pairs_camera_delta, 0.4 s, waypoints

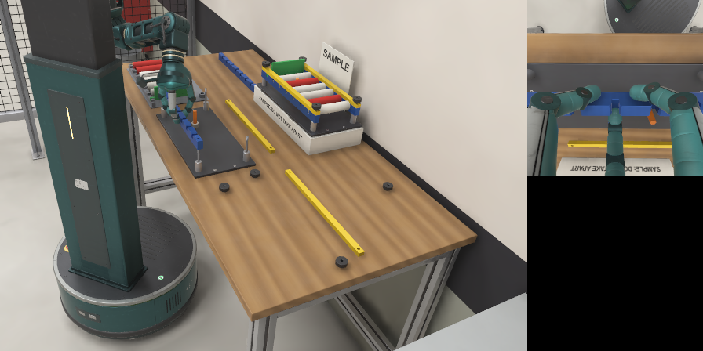R -245 -178 1378, 1 80 60, 7 -60 80, 31, tips 0 -29 152, 25 15 151, -11 7 154. Base. Camera 756, 7 -82 -57

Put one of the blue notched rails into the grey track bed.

position x=+0 y=+3 z=+2 grip=-15 thumb thumb_x=+0 thumb_y=+4 thumb_z=-1 index index_x=-5 index_y=-3 index_z=-2 middle middle_x=+13 middle_y=-8 middle_z=-8 | base forward=+0 left=+0 turn_left=+0.0
